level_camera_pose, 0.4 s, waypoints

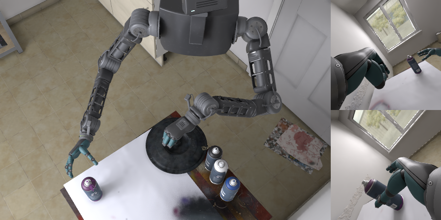R -373 1459 529, 44 5 -90, -90 1 -44, 96, tips 15 -12 123, 21 106 124, 4 106 125, -13 107 122. L -9 1258 558, -38 87 -32, 66 50 56, 0, tips 21 -44 80, 18 -48 124, 6 -44 74, -10 -40 66. Camera 1599, -1 87 49, 100 1 0
R407865382544505410410501456096t500500500i500500500m500500500r500500500 L498814389462587468566550556000t500500500i500500500m500500500r500500500

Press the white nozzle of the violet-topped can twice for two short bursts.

R405861387544509411410501456096m500501500
